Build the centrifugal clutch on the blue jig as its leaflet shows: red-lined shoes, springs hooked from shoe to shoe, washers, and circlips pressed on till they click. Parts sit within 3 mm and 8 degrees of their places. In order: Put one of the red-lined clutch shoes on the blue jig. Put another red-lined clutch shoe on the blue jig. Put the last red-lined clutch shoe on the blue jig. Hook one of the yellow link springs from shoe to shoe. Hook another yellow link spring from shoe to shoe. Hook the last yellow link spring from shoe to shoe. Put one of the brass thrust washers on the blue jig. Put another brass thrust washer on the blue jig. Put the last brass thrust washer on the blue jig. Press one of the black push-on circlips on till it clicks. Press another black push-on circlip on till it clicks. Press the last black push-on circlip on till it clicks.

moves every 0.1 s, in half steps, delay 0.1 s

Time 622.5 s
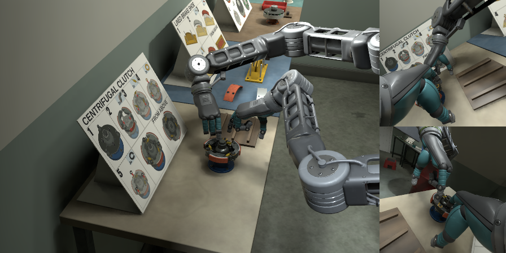C533 R518685526514597482515480403051t516502625i515592625m506544574r490540566e586629586 L540676519493599510598509480056t515502624i515405626m506457574r490460566e567638418

hold
hold
L500502500
Ri500501500
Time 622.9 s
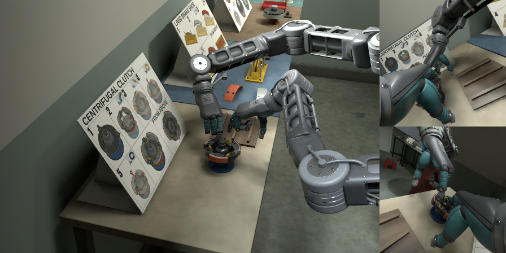C533 R519685526514597482515480403051t516502625i515592625m506544574r490540566e587628587 L540676519493599510598509480056t515502624i515405626m506457574r490460566e567638418

hold
R500504500492500494500
R500506500484500490500
R500510500480500486500
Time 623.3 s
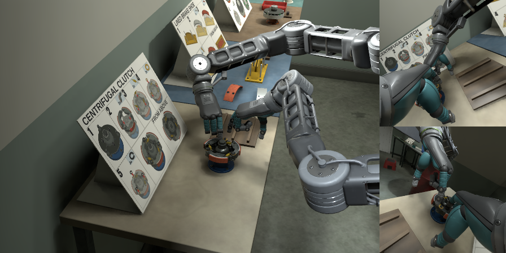C533 R519685526516597481515478404051t516502625i514593625m506544574r490540566e587628587 L540676519493599510598509480056t515502624i515405626m506457574r490460566e567638418

R500508498482500488500
R500508498490500492500
R500506498496500496500
hold
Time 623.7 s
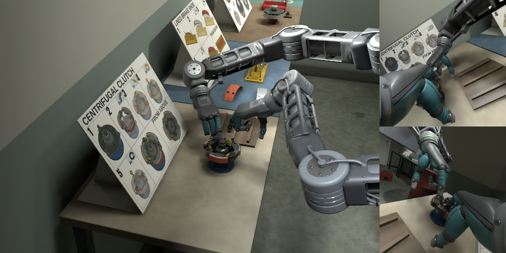C533 R520687525524592470513466407051t516502625i514593625m506544574r490540566e585632585 L540676519493599510598509480056t515502624i515405626m506457574r490460566e567638418

hold
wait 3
R500502502
hold
R500502500
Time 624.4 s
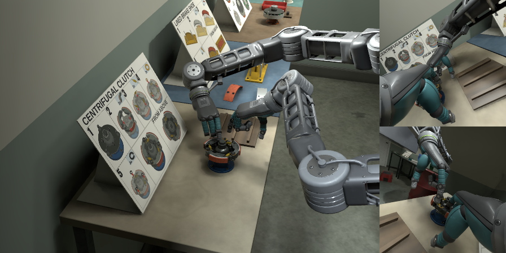C533 R520687525524592469512466407051t516502625i514593625m506544574r490540566e585632584 L540676519493599510598509480056t515502624i515405626m506457574r490460566e567638418

Ri501499500
hold
hold
hold
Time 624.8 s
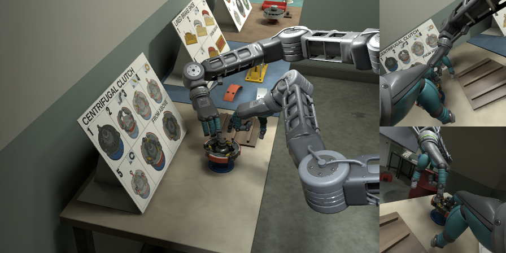C533 R520687525524592469512466407051t516502625i515593625m506544574r490540566e585632584 L540676519493599510598509480056t515502624i515405626m506457574r490460566e567638418

R500502500
R500502500500500502500
R500500500502500506500
R500498502504500510500
R498498502504502512500
R498498500504502512500
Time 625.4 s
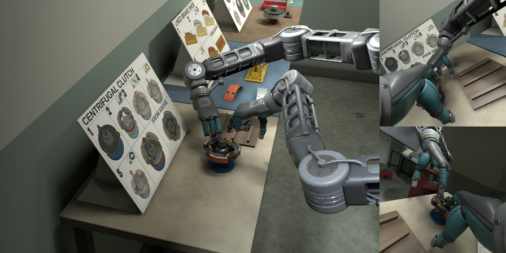C533 R519687525521593470513467407051t516502625i515593625m506544574r490540566e586632585 L540676519493599510598509480056t515502624i515405626m506457574r490460566e567638418

R498498500504500512500i499498501
R498498500504500512500
hold
Ri500498500
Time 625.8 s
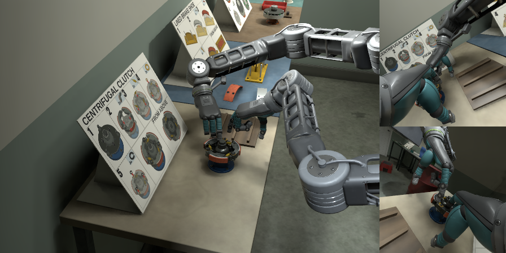C533 R519687525512595472516471406051t516502625i515593626m506544574r490540566e588630587 L540676519493599510598509480056t515502624i515405626m506457574r490460566e567638418

hold
hold
hold
hold
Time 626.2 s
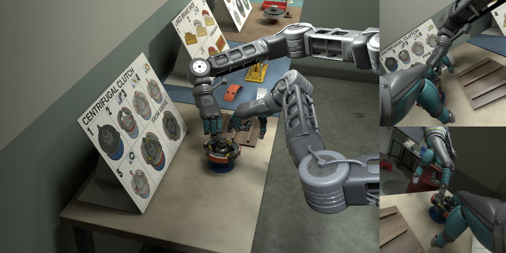C533 R519687525511595473516471406051t516502625i515592626m506544574r490540566e588630587 L540676519493599510598509480056t515502624i515405626m506457574r490460566e567638418

hold
hold
R500498500
R500496500i501498500
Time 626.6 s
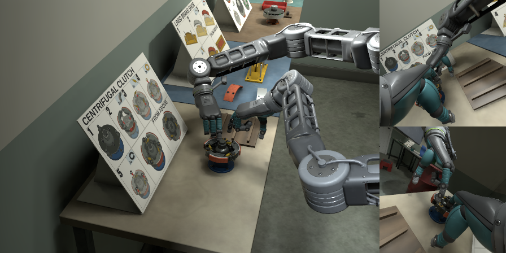C533 R519687525512595473516471406051t516502625i515592626m506544574r490540566e588630587 L540676519493599510598509480056t515502624i515405626m506457574r490460566e567638418

R504496500500500494500
R506498500500500490500
R504502500500500492500
R502506500
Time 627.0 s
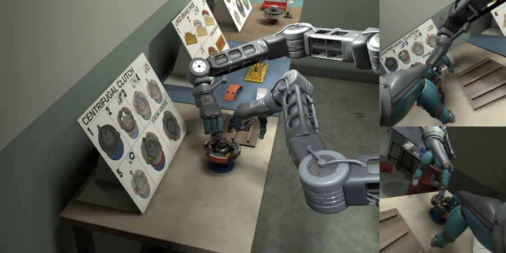C533 R519686525515595473514471406050t516502625i515591625m506544574r490540566e588630587 L540676519493599510598509480056t515502624i515405626m506457574r490460566e567638418

R500504500504500500500i500501500
R498500502506500504500
R498498502506500504500
R498498500506500504500
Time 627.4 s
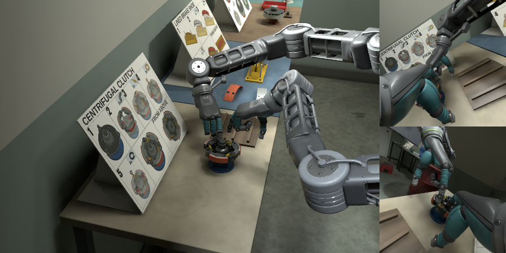C533 R519687525515596475514472405051t516502625i515592625m506544574r490540566e587630587 L540676519493599510598509480056t515502624i515405626m506457574r490460566e567638418

R496498500508500506500
R496498500508500506500
Ri499498500
hold
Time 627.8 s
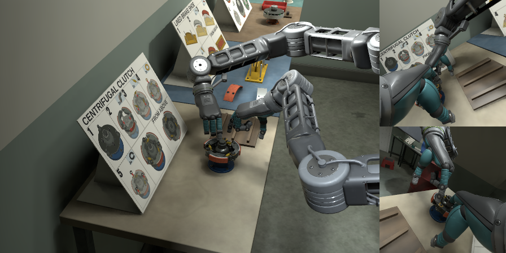C533 R518686526512597479515477404052t516502625i516593625m506544574r490540566e588629587 L540676519493599510598509480056t515502624i515405626m506457574r490460566e567638418

hold
hold
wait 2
R500496500
R500492500i500497500
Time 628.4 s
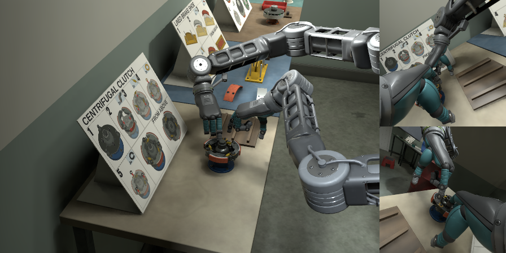C533 R518686526511597479515478404051t516502625i515593625m506544574r490540566e588629587 L540676519493599510598509480056t515502624i515405626m506457574r490460566e567638418

R500490500
R502494500498500498500
R502502500490500488500i500499501
R504508500485498480500
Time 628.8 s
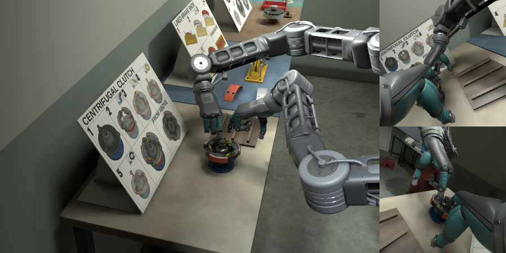C533 R519685526513597479515477404050t516502625i515591625m506544574r490540566e588629588 L540676519493599510598509480056t515502624i515405626m506457574r490460566e567638418

R504508500486498484500i500500501
R502506498e496500496
R502510500i500501500
R500510500
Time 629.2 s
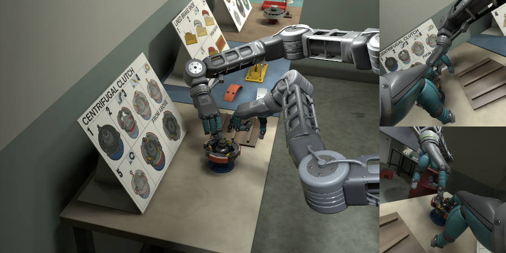C533 R520686525522593471513468406051t516502625i515592626m506544574r490540566e586631585 L540676519493599510598509480056t515502624i515405626m506457574r490460566e567638418

R500508500
R500504500i501499499
hold
hold
hold
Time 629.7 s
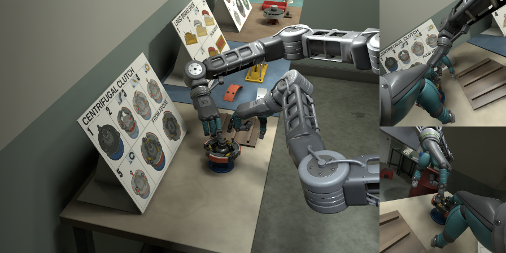C533 R520687525522593471513468406051t516502625i515593625m506544574r490540566e585631585 L540676519493599510598509480056t515502624i515405626m506457574r490460566e567638418

hold
R500500500502500504500
R498500500502500508500
R498500502500502510500i500498501
R498500502500502510500
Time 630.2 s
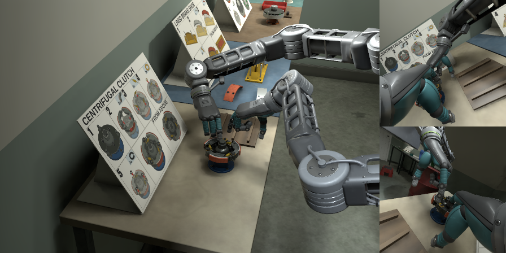C533 R519687525518594472514469406051t516502625i516593625m506544574r490540566e586631586 L540676519493599510598509480056t515502624i515405626m506457574r490460566e567638418

R498500502500502510500
R496500502502500510500
hold
Ri499497500
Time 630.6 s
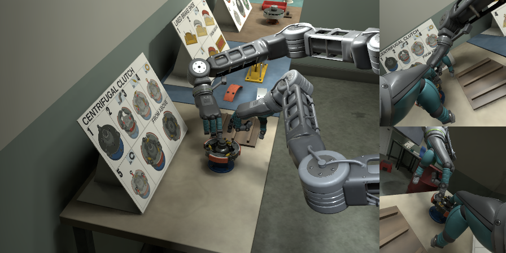C533 R519687526512595472516470406052t516502625i516594625m506544574r490540566e588630587 L540676519493599510598509480056t515502624i515405626m506457574r490460566e567638418

Ri499496500
hold
Ri499496501
hold
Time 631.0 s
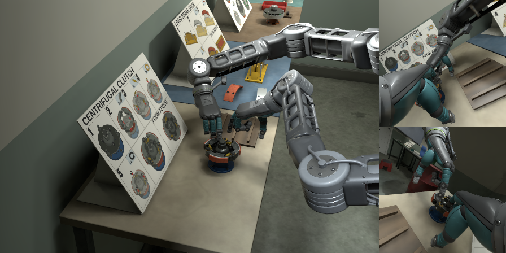C533 R518687526511595472516470406052t516502625i515594625m506544574r490540566e588630587 L540676519493599510598509480056t515502624i515405626m506457574r490460566e567638418

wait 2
R500498500i500495500
R500494500
R502492500
R502492500
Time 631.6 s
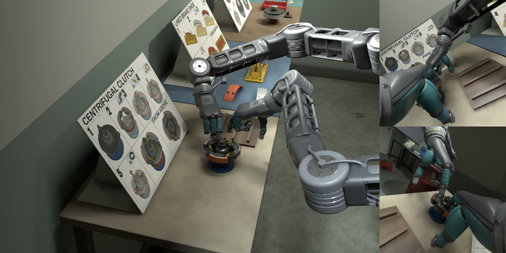C533 R519686525511595472516471406050t516502625i515591625m506544574r490540566e588630587 L540676519493599510598509480056t515502624i515405626m506457574r490460566e567638418

R502494500500500492500
R504498500500500486500
R502502500500500488500
R502504500i500499501
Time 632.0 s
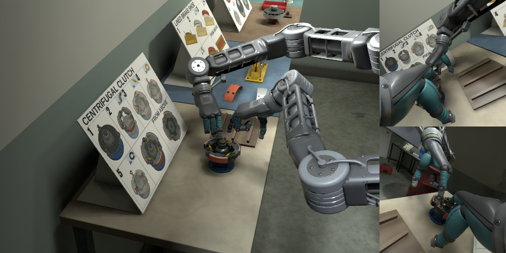C533 R519686525517595473514470406050t516502625i514590625m506544574r490540566e587630587 L540676519493599510598509480056t515502624i515405626m506457574r490460566e567638418

R502508500
R502510500i501500500
R500508500
hold
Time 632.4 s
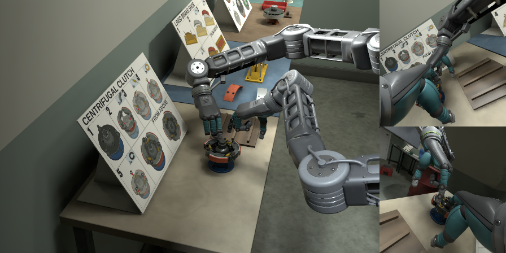C533 R520687525518594472514470406051t516502625i515592626m506544574r490540566e587631586 L540676519493599510598509480056t515502624i515405626m506457574r490460566e567638418

R500502502502500504500
R500500502502500508500
R498500502504500508500
R498500502504500508500
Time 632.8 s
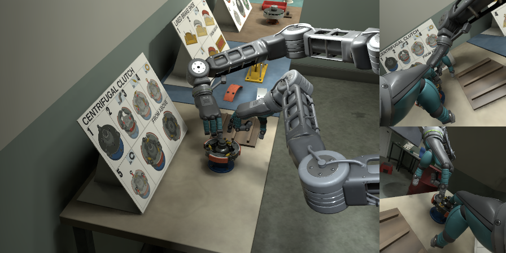C533 R519687526515595473515471405051t516502625i515593625m506544574r490540566e587631587 L540676519493599510598509480056t515502624i515405626m506457574r490460566e567638418

R498498502504500510500
R498500502502500510500i499497501
R498500502502500506500
hold
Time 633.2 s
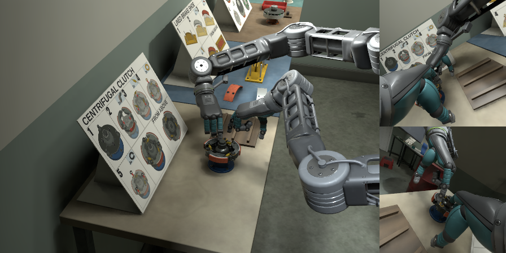C533 R519687526509596475517474405052t516502625i515594625m506544574r490540566e589630588 L540676519493599510598509480056t515502624i515405626m506457574r490460566e567638418

hold
Ri500496500
Ri500495500
hold
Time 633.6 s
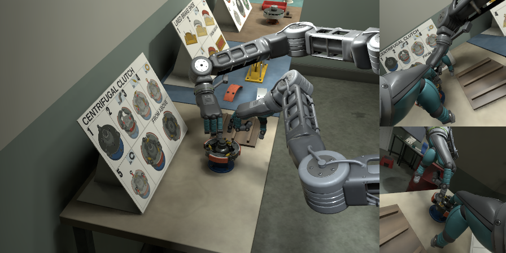C533 R518687526508596475517474405052t516502625i515594625m506544574r490540566e589630588 L540676519493599510598509480056t515502624i515405626m506457574r490460566e567638418

hold
hold
Ri500495501
R500498500 L498502498494506502500
R502496500 L496508496484514506500
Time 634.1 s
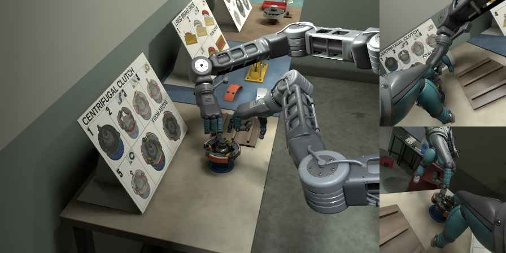C533 R518687526508596475517474405052t516502625i515593625m506544574r490540566e589630588 L540676519493599510598509480056t515502624i515405626m506457574r490460566e567638418

R502494500498500498500i500495500 L492512494476520507500
R500494500494500496500 L492512494474524509500
R500496500490500494500 L492512494476522507500
R500500500488500494500 L494512494482516506500
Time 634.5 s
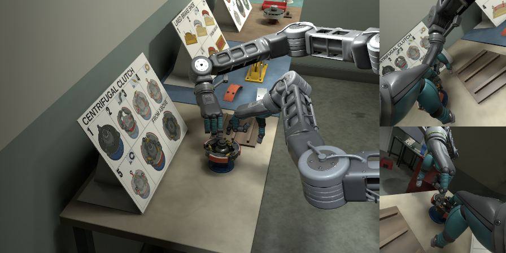C533 R519686525510596474516472405050t516502625i515590625m506544574r490540566e589630588 L539678518488599497594510466056t515502624i515405626m506457574r490460566e567635419

R502504500488500494500i500498500 L496512496490510504500
R500506500490500496500i500499500 L498512498
R500506500494500496500 L498514498
R500504500i500500501 L498514498
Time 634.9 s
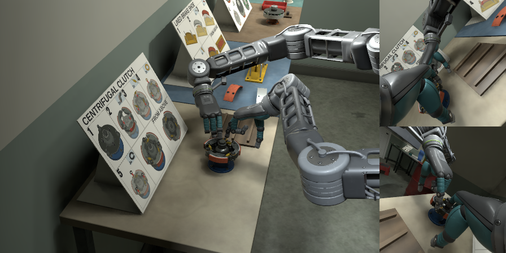C533 R519686525514593466515464408050t516502625i515590625m506544574r490540566e588632587 L538680516485598489590509458056t515502624i515405626m506457574r490460566e567634419

L498510498
Ri500500501 L500506498
hold
hold
